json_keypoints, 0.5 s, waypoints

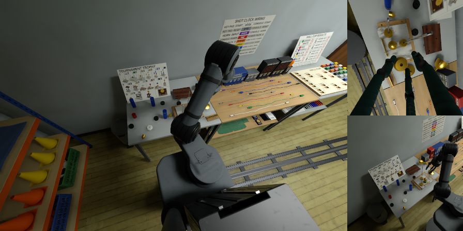R 514 -204 962, 32 16 -93, 82 44 36, 54. Base. Head -17 56. Camera 8 148 1613, 53 -16 -83, -29 -96 0
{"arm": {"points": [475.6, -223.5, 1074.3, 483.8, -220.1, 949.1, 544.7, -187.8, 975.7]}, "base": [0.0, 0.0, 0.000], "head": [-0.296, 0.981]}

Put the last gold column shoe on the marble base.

{"arm": {"points": [495.9, -212.4, 990.5, 486.5, -219.1, 866.1, 546.9, -187.0, 879.3]}}
